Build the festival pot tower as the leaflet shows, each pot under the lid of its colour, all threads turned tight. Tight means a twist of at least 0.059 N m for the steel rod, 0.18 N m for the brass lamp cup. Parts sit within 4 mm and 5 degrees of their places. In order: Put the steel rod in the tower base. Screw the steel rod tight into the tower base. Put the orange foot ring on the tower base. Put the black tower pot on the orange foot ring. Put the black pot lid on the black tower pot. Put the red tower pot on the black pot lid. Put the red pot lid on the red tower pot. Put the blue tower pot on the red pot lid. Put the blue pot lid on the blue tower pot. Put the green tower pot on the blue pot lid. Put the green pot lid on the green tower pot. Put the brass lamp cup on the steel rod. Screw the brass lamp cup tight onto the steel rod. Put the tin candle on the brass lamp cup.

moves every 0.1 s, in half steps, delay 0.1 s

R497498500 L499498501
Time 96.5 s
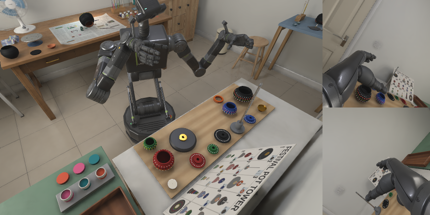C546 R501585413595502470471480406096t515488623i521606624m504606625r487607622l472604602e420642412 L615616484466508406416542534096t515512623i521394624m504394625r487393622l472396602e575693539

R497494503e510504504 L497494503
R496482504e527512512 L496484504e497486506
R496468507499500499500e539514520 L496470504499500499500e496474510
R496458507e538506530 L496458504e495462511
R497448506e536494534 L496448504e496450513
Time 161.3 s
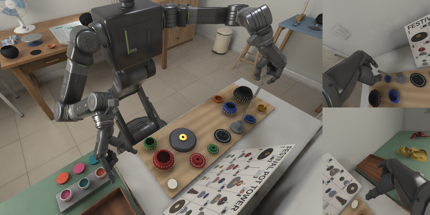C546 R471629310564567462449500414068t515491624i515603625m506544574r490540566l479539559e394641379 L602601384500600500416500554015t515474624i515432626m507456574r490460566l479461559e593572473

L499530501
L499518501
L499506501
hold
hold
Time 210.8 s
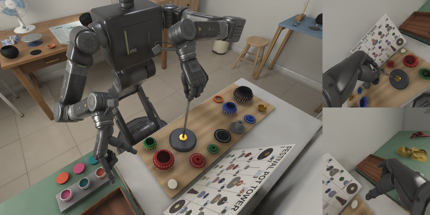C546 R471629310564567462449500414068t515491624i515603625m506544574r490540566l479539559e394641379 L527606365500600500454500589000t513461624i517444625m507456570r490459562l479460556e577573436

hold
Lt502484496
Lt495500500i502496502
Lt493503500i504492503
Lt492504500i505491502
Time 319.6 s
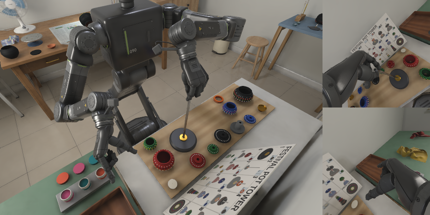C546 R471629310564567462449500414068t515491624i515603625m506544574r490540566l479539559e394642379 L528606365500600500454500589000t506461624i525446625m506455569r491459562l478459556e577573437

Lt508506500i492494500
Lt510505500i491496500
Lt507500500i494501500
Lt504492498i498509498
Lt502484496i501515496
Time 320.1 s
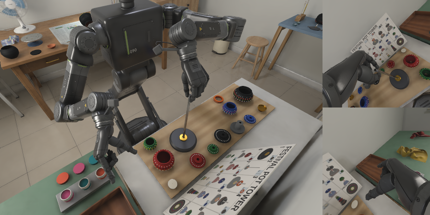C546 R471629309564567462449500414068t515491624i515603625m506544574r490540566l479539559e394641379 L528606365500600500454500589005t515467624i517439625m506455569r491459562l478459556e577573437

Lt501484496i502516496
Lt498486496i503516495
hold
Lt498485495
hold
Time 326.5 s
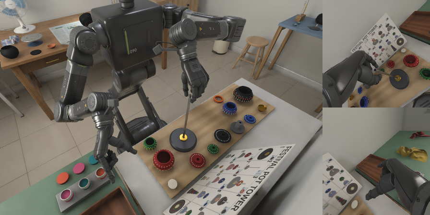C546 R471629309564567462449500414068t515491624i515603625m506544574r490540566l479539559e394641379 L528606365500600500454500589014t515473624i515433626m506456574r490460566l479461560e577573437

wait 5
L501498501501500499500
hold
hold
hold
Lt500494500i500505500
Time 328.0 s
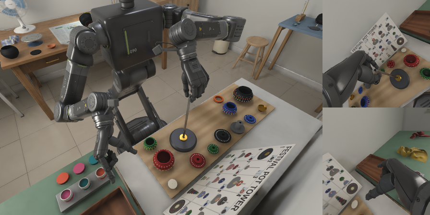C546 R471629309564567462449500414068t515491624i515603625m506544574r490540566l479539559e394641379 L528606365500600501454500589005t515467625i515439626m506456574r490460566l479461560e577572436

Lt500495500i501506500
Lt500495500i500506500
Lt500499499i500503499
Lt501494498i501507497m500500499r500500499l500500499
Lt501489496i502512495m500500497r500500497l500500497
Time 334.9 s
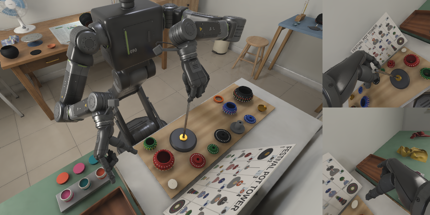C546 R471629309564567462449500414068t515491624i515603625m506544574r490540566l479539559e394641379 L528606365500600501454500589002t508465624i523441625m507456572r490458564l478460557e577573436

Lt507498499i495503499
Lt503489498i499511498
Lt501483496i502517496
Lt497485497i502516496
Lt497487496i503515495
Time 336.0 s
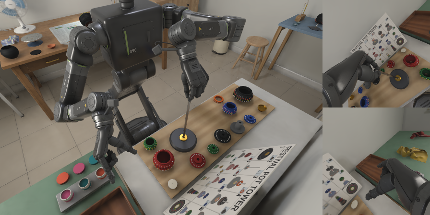C546 R471629309564567462449500414068t515491624i515603625m506544574r490540566l479539559e394641379 L527606365500600501454500589000t515461624i518445626m507456572r490458564l478460557e577572436

hold
Lt493501500i502496501
Lt491502500i504495501
Lt490503500i506494501
Lt496503499i503494501
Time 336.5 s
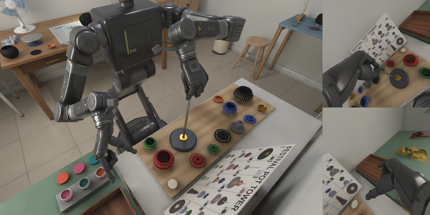C546 R471629310564567462449500414068t515491624i515603625m506544574r490540566l479539559e394642379 L527606365500600501454500589000t509461625i523449625m507456572r490458564l478460557e577572436

Lt503505500i497494501
Lt509506500i491494500
Lt511505500i490495500
Lt508501499i493500499
Lt505493498i498508498
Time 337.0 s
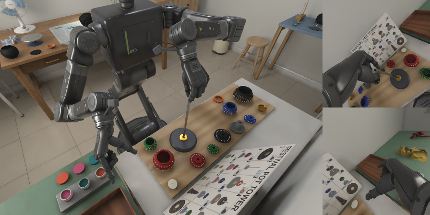C546 R471629309564567462449500414068t515491624i515603625m506544574r490540566l479539559e394641379 L528606365500600501454500589004t513467625i519440626m507456572r490458564l478460557e577573436

Lt502485497i502515497
Lt501484496i503517496
Lt497486496
Li502515494
Lt498486495i502515494
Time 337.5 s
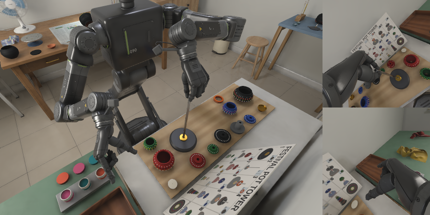C546 R471629309564567462449500414068t515491624i515603625m506544574r490540566l479539559e394641379 L528606365500600501454500589000t516462624i517444626m507456572r490458564l478460557e577572436

Lt499485495i502515494
hold
Lt500484496i502514495
Lt501485496
Lt502487497
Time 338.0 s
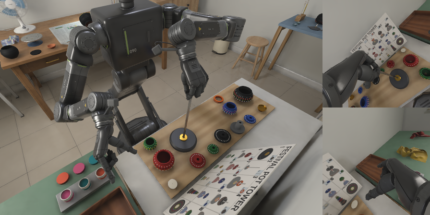C546 R471629310564567462449500414068t515491624i515603625m506544574r490540566l479539559e394641379 L527606365500600501454500589000t514458624i520451624m507456572r490458564l478460557e577573436

hold
Lt493502500i505496501
Lt490503500i507494501
Lt491504500i506494501
Lt498504499i500493501
Lt507506500i494494501
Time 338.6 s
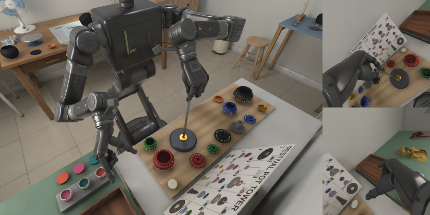C546 R471629310564567462449500414068t515491624i515603625m506544574r490540566l479539559e394642379 L528606365500600501454500589000t505461625i526446625m507456572r490458564l478460557e577573437

Lt511506500i490495500
Lt510503500i492498500
Lt506496499i496504499
Lt502488497i500512497
Lt501483495i502517495
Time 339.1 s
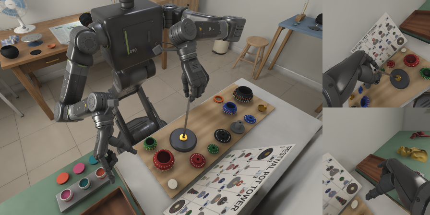C546 R471629309564567462449500414068t515491624i515603625m506544574r490540566l479539559e394641379 L528606365500600501454500589004t517466624i516440626m507456572r490458564l478460557e577573436

Lt497486496i502516495
hold
Lt498486496
Li503515494
Lt499485495
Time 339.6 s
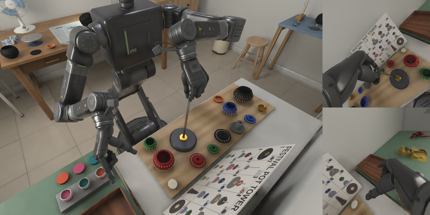C546 R471629309564567462449500414068t515491624i515603625m506544574r490540566l479539559e394641379 L527606365500600501454500589000t515462624i516444626m507456572r490458564l478460557e577573436

Lt500485495i504515494
Lt500484496i503515495
hold
hold
Lt493501500i503496502
Lt490503500i505494502
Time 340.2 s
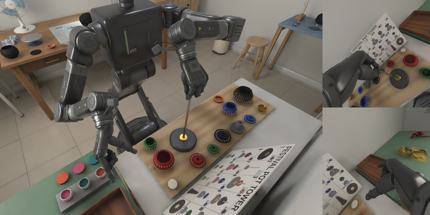C546 R471629310564567462449500414068t515491624i515603625m506544574r490540566l479539559e394641379 L527606365500600501454500589000t514458625i521451624m507456572r490458564l478460557e577572436

Li506494501
Lt496503499i502493500
Lt504505500i496493500
Lt510506500i491494500
Lt511505500i490496500
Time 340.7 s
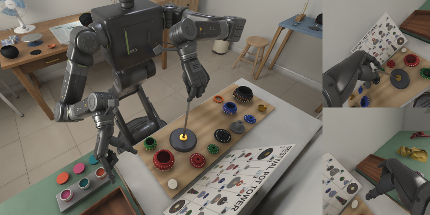C546 R471629309564567462449500414068t515491624i515603625m506544574r490540566l479539559e394642379 L528606365500600501454500589000t506463624i525443626m507456572r490458564l478460557e577573436

Lt508499499i494502499
Lt504491498i499509498
Lt501484496i502516496
Lt497485496i502516496
hold
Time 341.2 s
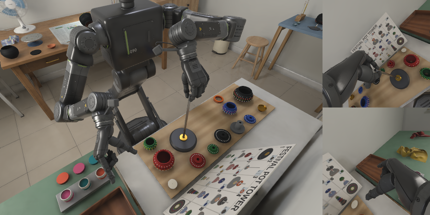C546 R471629309564567462449500414068t515491624i515603625m506544574r490540566l479539559e394641379 L528606365500600501454500589000t517463624i516443625m507456572r490458564l478460557e577573436

Li503515495
Lt498486495i503515494
Lt499485495i503515494
hold
Lt501485496i502513495
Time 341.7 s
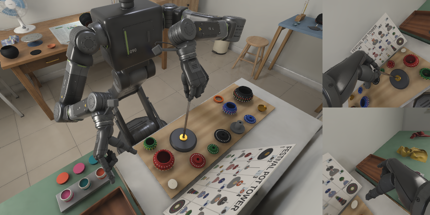C546 R471629309564567462449500414068t515491624i515603625m506544574r490540566l479539559e394641379 L527606365500600501454500589000t514461624i518447625m507456572r490458564l478460557e577573436

Li502507498
Lt502487497
Lt494501500i503495502
Lt491502500i503494502
Lt490503500i505493502
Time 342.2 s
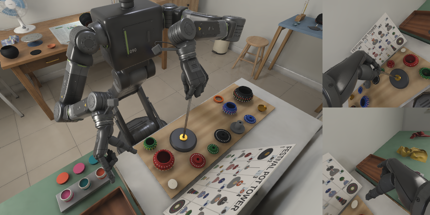C546 R471629310564567462449500414068t515491624i515603625m506544574r490540566l479539559e394642379 L527606365500600501454500589000t514459625i523452624m507456572r490458564l478460557e577572436

Lt494502500i503494501
Lt502505500i498494500
Lt508506500i492494500
Lt511505500i489495500
Lt509502499i492499499
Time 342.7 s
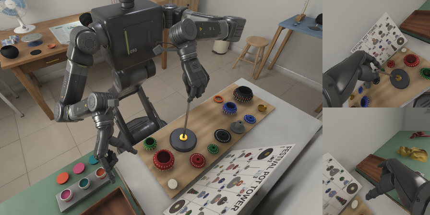C546 R471629309564567462449500414068t515491624i515603625m506544574r490540566l479539559e394641379 L528606365500600501454500589003t510466625i521440626m507456572r490458564l478460557e577573436

Lt505494498i497506498
Lt502487497i501514497
Lt501483496i503517496
Lt498486496
Li503515495
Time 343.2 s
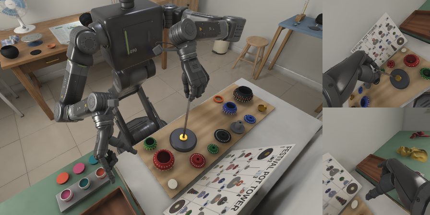C546 R471629309564567462449500414068t515491624i515603625m506544574r490540566l479539559e394641379 L528606365500600501454500589000t517463624i516443626m507456572r490458564l478460557e577572436

Lt498486495i502515494
Lt499486495i502515494
Lt500485495
Lt500484496
Li502513495
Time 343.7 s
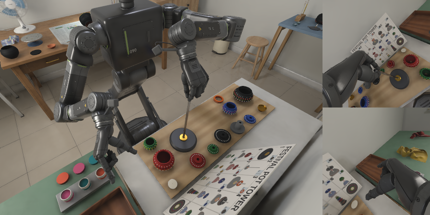C546 R471629309564567462449500414068t515491624i515603625m506544574r490540566l479539559e394641379 L527606365500600501454500589000t514461624i519447625m507456572r490458564l478460557e577572436

Li501508497
hold
Lt493501500i503496502
Lt490503500i506494501
Lt490503500
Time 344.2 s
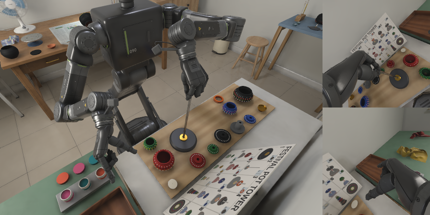C546 R471629310564567462449500414068t515491624i515603625m506544574r490540566l479539559e394642379 L527606365500600501454500589000t512460625i523450625m507456572r490458564l478460557e577572436

Lt497504499i501493500
Lt506506500i495493501
Lt511506500i490494501
Lt511504500i491496500
Lt507497499i495503499
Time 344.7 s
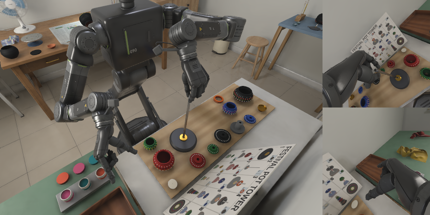C546 R471629309564567462449500414068t515491624i515603625m506544574r490540566l479539559e394641379 L528606365500600501454500589005t515467625i518439626m507456572r490458564l478460557e577573436

Lt502489497i499511497
Lt501484496i502517496
Lt497486496i503516495
hold
Lt497487496i502515495
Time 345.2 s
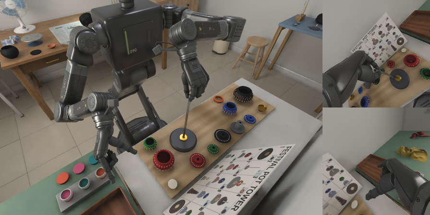C546 R471629309564567462449500414068t515491624i515603625m506544574r490540566l479539559e394641379 L528606365500600501454500589000t516462624i517444626m507456572r490458564l478460557e577572436

Lt498486496i501514495
Lt499486496
Lt500485496i502514495
Li502510496
Lt502488497
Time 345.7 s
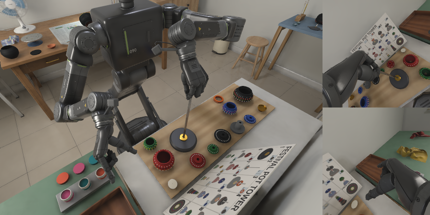C546 R471629310564567462449500414068t515491624i515603625m506544574r490540566l479539559e394642379 L527606365500600501454500589000t513458624i519452624m507456572r490458564l478460557e577573436

Li501507497
Lt494501500i504495502
Lt491502500i505494502
Lt490503500i505493502
Lt495503499i502494500
Lt503505500i497494500
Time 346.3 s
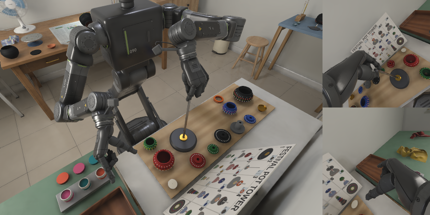C546 R471629310564567462449500414068t515491624i515603625m506544574r490540566l479539559e394642379 L528606365500600501454500589000t505461625i526446626m507456572r490458564l478460557e577573437

Lt509506500i492494500
Lt511505500i490495500
Lt508500499i493500499
Lt505493498i498508498
Lt502486497i502515497
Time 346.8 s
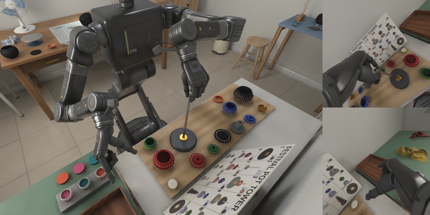C546 R471629309564567462449500414068t515491624i515603625m506544574r490540566l479539559e394641379 L528606365500600501454500589004t515467624i516439625m507456572r490458564l478460557e577573436

Lt501484496i502517496
Lt497486496i502515495
Li502515495
Lt498486495i503515494
Lt499485495
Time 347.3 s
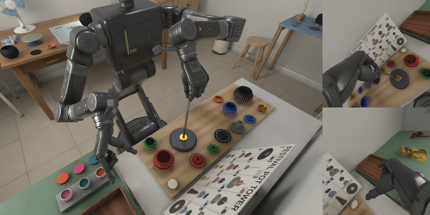C546 R471629309564567462449500414068t515491624i515603625m506544574r490540566l479539559e394641379 L528606365500600501454500589000t515462624i516444626m507456572r490458564l478460557e577572436

Li504515494
Lt500484496i503514495
Li502514495
Lt502487497
hold
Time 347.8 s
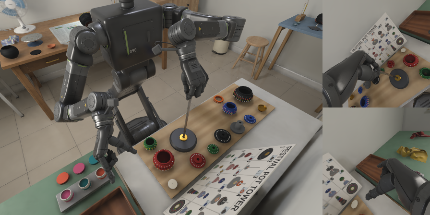C546 R471629310564567462449500414068t515491624i515603625m506544574r490540566l479539559e394641379 L527606365500600501454500589000t514459624i521451624m507456572r490458564l478460557e577573436

Lt492501500i503495502
Lt490503500i506494502
Lt491503499i505493501
Lt498504499i500493500
Lt506506500i493493500
